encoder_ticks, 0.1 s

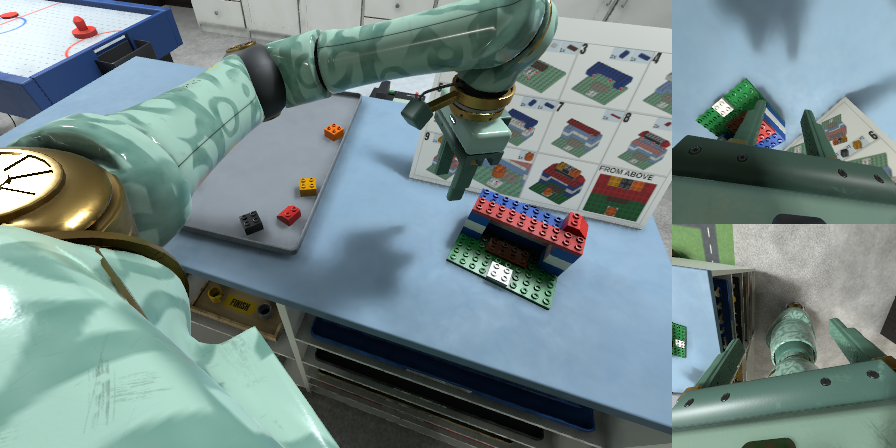R joints 157 75 -97 129 -113 149 -141, 339 -323 296, 0 0 -100, -63 -78 0, 110. L joints 92 41 -65 101 131 -135 -107, 551 214 115, 2 -1 -100, 55 84 1, 46. Torso joints 178. Base. Head 50 51. Camera 191 58 443, 41 48 -78, 76 -65 0
3830,2906,946,3512,762,3744,440,110,3092,2519,1312,3200,3541,514,829,46,178,0,0,2048,2613,2630

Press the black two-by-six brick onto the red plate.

3830,2905,946,3513,761,3744,440,110,3085,2660,1302,3299,3560,557,928,46,178,0,0,2048,2612,2630
